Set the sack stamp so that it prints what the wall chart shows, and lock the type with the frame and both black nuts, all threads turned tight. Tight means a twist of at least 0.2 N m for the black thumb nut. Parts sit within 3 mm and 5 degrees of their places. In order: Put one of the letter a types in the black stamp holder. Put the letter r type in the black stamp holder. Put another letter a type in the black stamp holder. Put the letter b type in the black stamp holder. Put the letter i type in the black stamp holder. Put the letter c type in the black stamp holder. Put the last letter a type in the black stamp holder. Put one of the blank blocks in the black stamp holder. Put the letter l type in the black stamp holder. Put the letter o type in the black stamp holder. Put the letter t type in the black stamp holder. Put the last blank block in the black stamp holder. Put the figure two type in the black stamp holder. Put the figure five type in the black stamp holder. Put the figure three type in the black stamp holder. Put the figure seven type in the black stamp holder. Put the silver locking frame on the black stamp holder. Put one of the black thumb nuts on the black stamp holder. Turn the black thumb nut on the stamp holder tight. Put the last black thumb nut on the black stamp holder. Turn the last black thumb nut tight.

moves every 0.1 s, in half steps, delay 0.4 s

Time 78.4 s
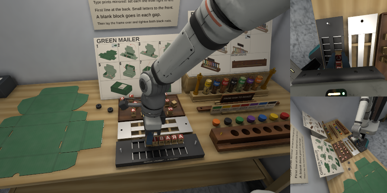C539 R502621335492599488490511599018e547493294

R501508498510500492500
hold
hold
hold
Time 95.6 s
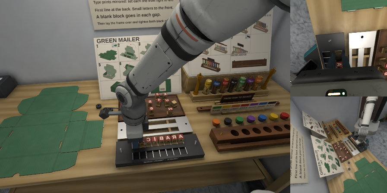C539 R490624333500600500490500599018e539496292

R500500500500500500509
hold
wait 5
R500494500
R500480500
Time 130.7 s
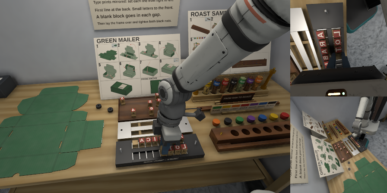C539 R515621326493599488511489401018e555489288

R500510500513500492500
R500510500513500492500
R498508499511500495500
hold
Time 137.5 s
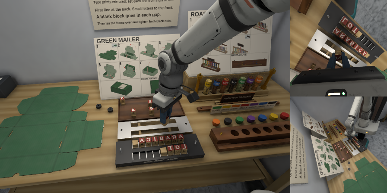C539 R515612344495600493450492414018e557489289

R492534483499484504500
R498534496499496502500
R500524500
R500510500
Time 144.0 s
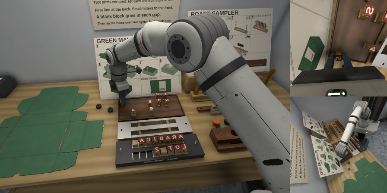C539 R472626394500600500539500408027e525529327

hold
hold
hold
hold
hold
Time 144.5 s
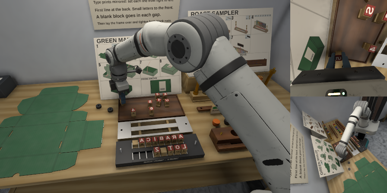C539 R472626394500600500539500408018e525529327

R500486500
R500468500
R501446498
R503434495
R508444481500502500500
R516464462500504500500
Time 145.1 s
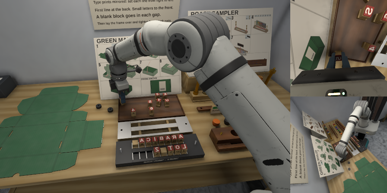C539 R472623394500600500539500408018e525528326

R529486432497506501500
R541494410496510502500
R549498391493512503500
R552498383493514503500
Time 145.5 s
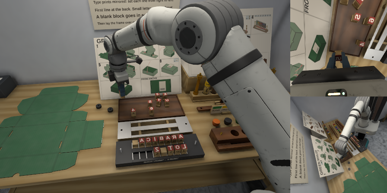C539 R474613391499600500538500407018e528520321

R551500380491516503500
R551500380491518503500
R551500380491518503500
R551500380491518503500
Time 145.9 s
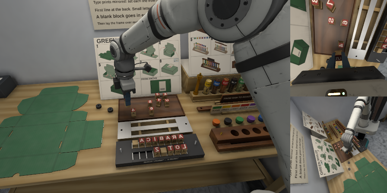C539 R483612369497600497530498405018e536505309

R549500384492514502500
R545500393493510500500
R538502415494508501500
R527506439496506502500
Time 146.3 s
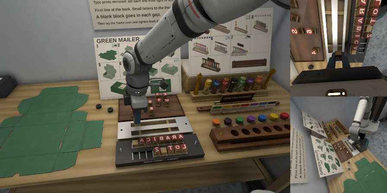C539 R494612344493599492517493402018e546494295

R514522468497504501500
R505534489
R499534497
R500522500
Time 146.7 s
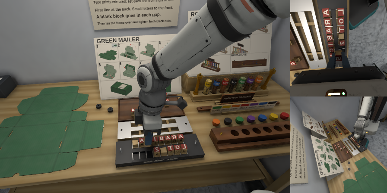C539 R502612326492599489511490401018e553488284

R500510500
hold
hold
hold
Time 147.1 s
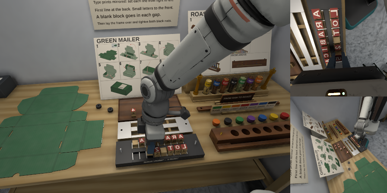C539 R503619324492599488510489401018e551490287

hold
R500502500
R501506498
R503510499
R502510501
R501508503
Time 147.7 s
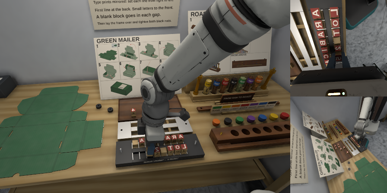C539 R503619324492599488510489401018e550490287

R502504504
R504502505501500498500
R503506502505500496500
R500508500509500494500
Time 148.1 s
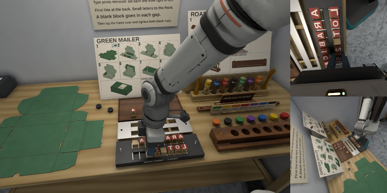C539 R503621324492599488510489401018e549491288

R500510500512500493500
R500510500513500492500
R500510500513500492500
R500508500512500493500
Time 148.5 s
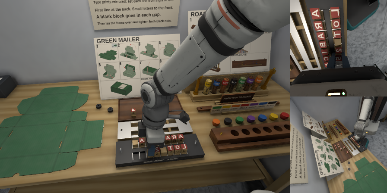C539 R503622325494599491510492401018e549491288

R500504500
hold
hold
R500502500500500500510
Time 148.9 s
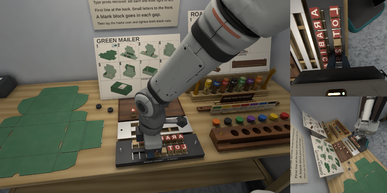C539 R503624324499600500510500401018e547491286

R500502500500500500509
hold
hold
hold
hold
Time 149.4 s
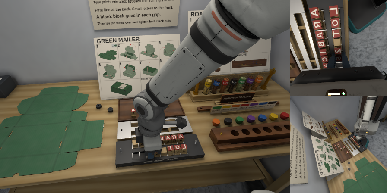C539 R503624324499600500510500401020e547491286

R500492500
R500480500
R501466503
R502458508
R505462525
R509476552
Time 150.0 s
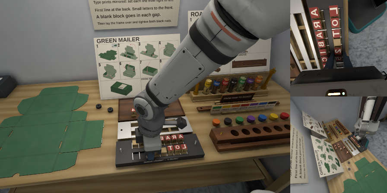C539 R503623324499600500510500401027e548490285

R511492580
R515500607
R517500622500498500500
R519500626
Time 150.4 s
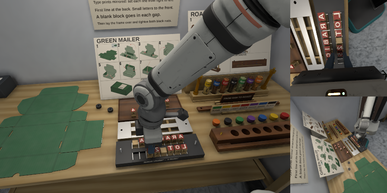C539 R504616328499600501510501401027e551489284

R518500628
R519500629501498498500
R519498629
R519498629
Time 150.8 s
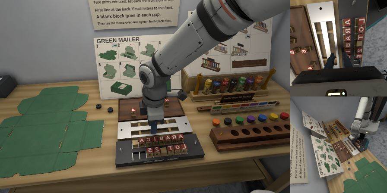C539 R507615350499600500511500401027e549494297

R517500622
R516504612
R514510591
R509514562
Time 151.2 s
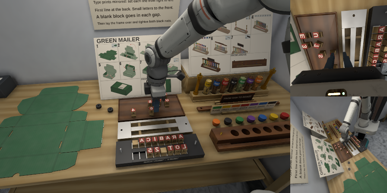C539 R511615377500600499512499401027e548503313

R504512534
R501506513
R501502503502498501500
hold
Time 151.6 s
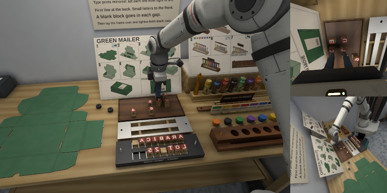C539 R514617399500600499512499401027e548512325

hold
hold
R500520500
R500540500
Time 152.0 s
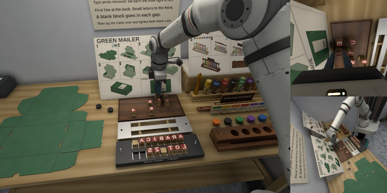C539 R515618402499600500513500401027e548514326

R500542500
R501528498
R501514498
hold
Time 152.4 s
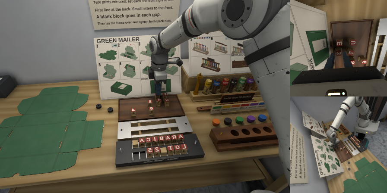C539 R515621402499600500513500401027e547515328

hold
R500498500500500500473
hold
hold
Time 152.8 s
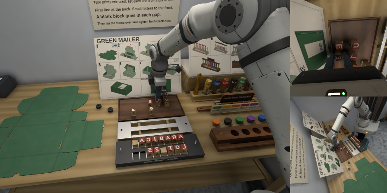C539 R515626402499600500513500401027e547517329

hold
hold
hold
R500486500
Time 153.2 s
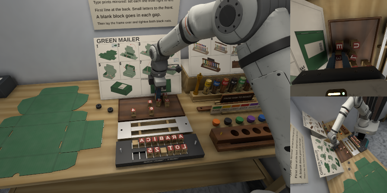C539 R515626402499600500513500401018e547517329

R501468498
R499446497
R499434494
R496444478
R491466456
R484486424497502501500
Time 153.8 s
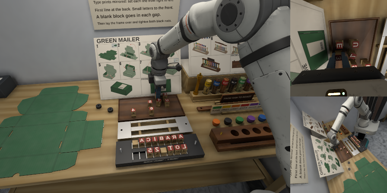C539 R515622401499600500513500401018e547514327

R477496398494502501500
R472500380493500503500
R471500372492500504500
R470500369492502504500
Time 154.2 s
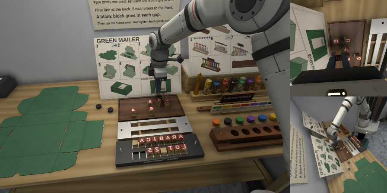C539 R513612395499600500513500401018e548507319

R472500370491502506500
R471500372491502506500
R471500372492500504500
R469500373493500503500
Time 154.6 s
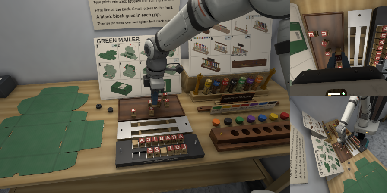C539 R507612370497600496512496401018e549498305

R472500380493502503500
R480500405493502503500
R484504431
R490520462
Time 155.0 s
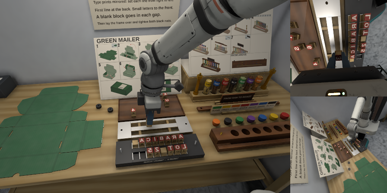C539 R501612343494599491511492401018e550492291

R497534483
R499534497
R500524500
hold
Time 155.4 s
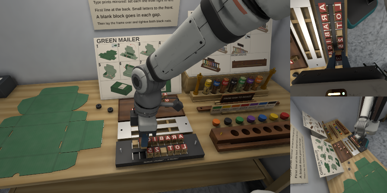C539 R497613325493599489510489401018e550490285

R500502500
hold
hold
hold
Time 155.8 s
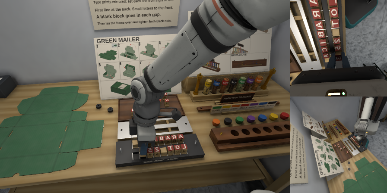C539 R497619323493599488510489401018e547491287

R500502500
R500506500
R502510501
R502510501
R502508501
R503504502
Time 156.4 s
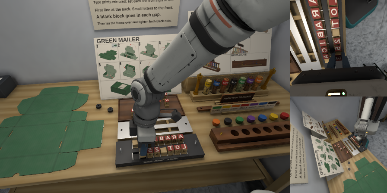C539 R497620323493599488510489401018e547491288

R504504505
R503506502506500499500
R500508500511500495500
R501510498513500492500
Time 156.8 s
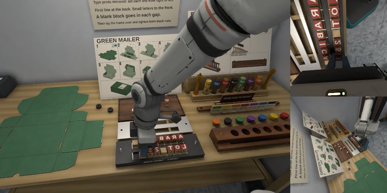C539 R497621324493599488510489401018e546492289

R501512498511500491500
R501510498511500491500
R500508500510500492500
hold
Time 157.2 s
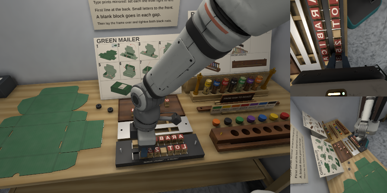C539 R497622324495600494510494401018e545492288

R500502500
hold
hold
R500500500
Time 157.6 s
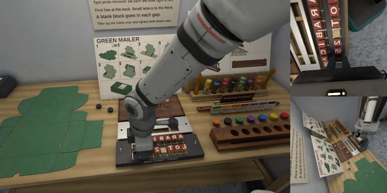C539 R497624324500600500510500401018e543492287

hold
hold
hold
R500500500500500500510
R500500500500500500509
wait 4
R500496500
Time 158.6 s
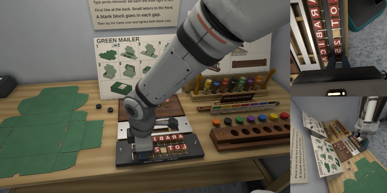C539 R497624324500600500510500401018e543492287

R500484500
R502470501
R504460508
R507460522500504500500
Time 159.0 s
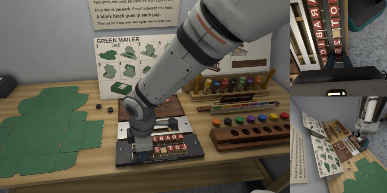C539 R497624324500600500510500401027e543492286

R514474551500508500500
R521490579500514500500
R528498606500520500500
R534500622500524500500
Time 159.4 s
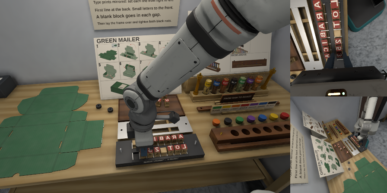C539 R498616326500600500509500400027e548490284

R536500630500530500500
R536500630501532498500
R536500630501532498500
R535500627503528499500
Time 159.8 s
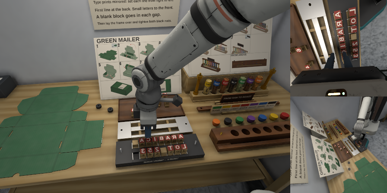C539 R503615346499600500496500400027e548493293

R532502620503524499500
R528506606501518498500
R520512574500512500500
R513516545502508501500
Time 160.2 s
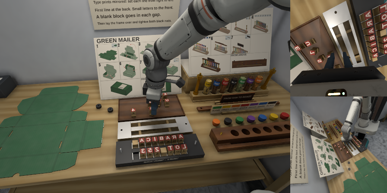C539 R511615373500600500474499403027e549500308

R505510521
hold
hold
hold
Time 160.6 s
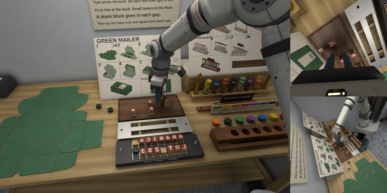C539 R516617390499600500464499407027e549507319

hold
R498502499
R498520499
R500540500
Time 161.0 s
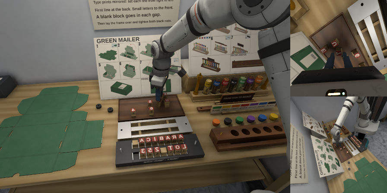C539 R516618391499600500464500407027e549507320

R500540500
R500528500
R501512498
hold
hold
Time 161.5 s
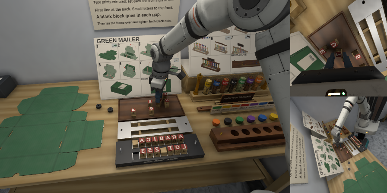C539 R516623391500600500464500407027e548510322

R500500500500500500473
hold
hold
hold
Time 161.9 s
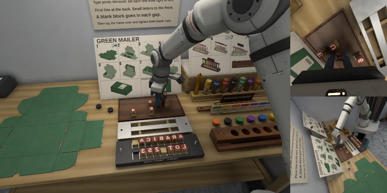C539 R516626391499600500464500407027e547510323

hold
hold
hold
hold
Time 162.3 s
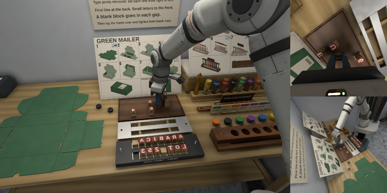C539 R516626391499600500464500407018e547510323

R500486500
R500470500
R500448500
R501438496
R495446482498498499500
R487464465497494501500
R476482438497490501500
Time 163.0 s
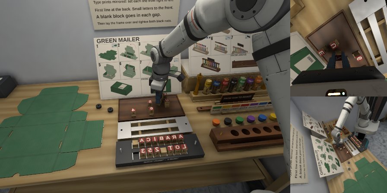C539 R516620391499600500464500407018e548508320

R469494414496486502500
R463500393495482504500
R461500387494476506500
R458500383493472507500
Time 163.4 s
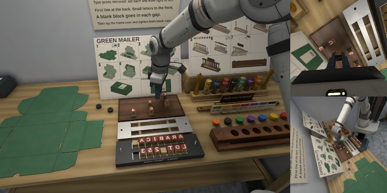C539 R513612384499600499468499405018e549503313

R457500382493470507500
R458500380491470506500
R457498382493474507500
R459498388494478506500
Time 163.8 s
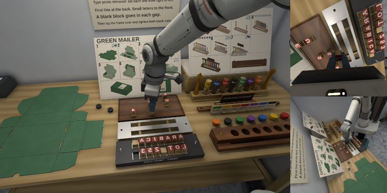C539 R505612360496600496484495401018e549496301

R463500398494482506500
R470504419495486504500
R480508443498490503500
R488520471
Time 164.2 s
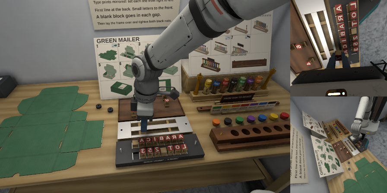C539 R496612336494599491503491400018e548492290

R496534488
R498534499
R500522500
hold
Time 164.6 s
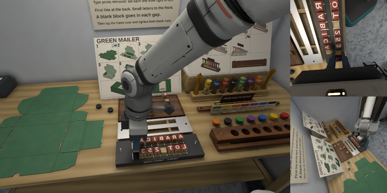C539 R491614323492599488511489401018e547491286

R502502501
hold
R500500500
hold
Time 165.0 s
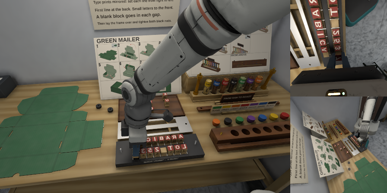C539 R491619323492599488511489401018e544492288

hold
R500502500
R500506500
R502510501
R502510501
R502508501
R502504504
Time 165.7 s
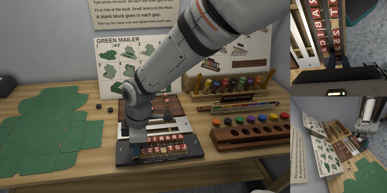C539 R491619323492599488510489401018e544493288

R504504505
R503506502504500498500
R500506500511500495500
R501510498513500492500
